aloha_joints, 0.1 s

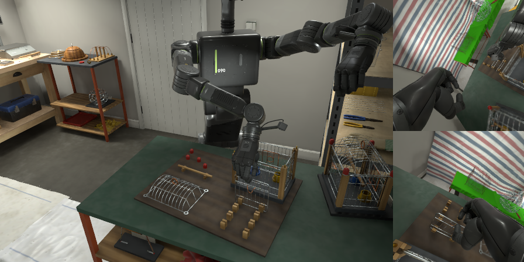R joints 86 3 -105 56 -124 72 -75, 634 -19 136, 9 11 -99, 80 -60 0, 4, tips 17 33 106, 18 61 108, 7 43 74, -10 40 66, -21 39 59. L joints 107 10 -60 7 87 -85 -61, 671 233 431, 13 8 -99, -54 84 0, 5, tips 17 -33 106, 18 -61 108, 7 -44 74, -10 -41 66, -22 -39 60. Torso joints 388. Base. Camera 1423 -239 757, -88 5 -47, 8 100 -4
[1.861, 0.183, -1.049, 0.127, 1.521, -1.475, -1.062, 0.05, 0.017, -0.033, 0.106, 0.018, -0.061, 0.108, 0.007, -0.044, 0.074, -0.010, -0.041, 0.066, -0.022, -0.039, 0.060, 1.501, 0.048, -1.833, 0.984, -2.165, 1.256, -1.315, 0.04, 0.017, 0.033, 0.106, 0.018, 0.061, 0.108, 0.007, 0.043, 0.074, -0.010, 0.040, 0.066, -0.021, 0.039, 0.059, 0.388, 0.000, 0.000, 0.000]

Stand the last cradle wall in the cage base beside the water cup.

[1.861, 0.183, -1.049, 0.127, 1.521, -1.475, -1.062, 0.06, 0.017, -0.033, 0.106, 0.018, -0.061, 0.108, 0.007, -0.044, 0.074, -0.010, -0.040, 0.065, -0.021, -0.039, 0.060, 1.489, 0.044, -1.839, 0.972, -2.172, 1.244, -1.312, 0.04, 0.017, 0.033, 0.106, 0.018, 0.061, 0.107, 0.007, 0.043, 0.073, -0.010, 0.040, 0.066, -0.021, 0.039, 0.059, 0.388, 0.000, 0.000, 0.000]
